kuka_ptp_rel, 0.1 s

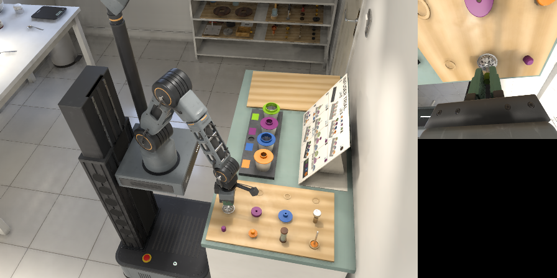R joints 22 21 132 0 27 -27, 368 -123 72, 0 0 -100, 9 -100 0, 12. Torso joints 480. Base. Camera 566 -885 1268, -21 65 -73, 97 23 -8

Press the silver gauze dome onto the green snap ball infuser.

PTP_REL {A1 -0.73, A2 -2.31, A3 -0.11, A4 0.02, A5 2.48, A6 0.71}
GRIP(0.0)
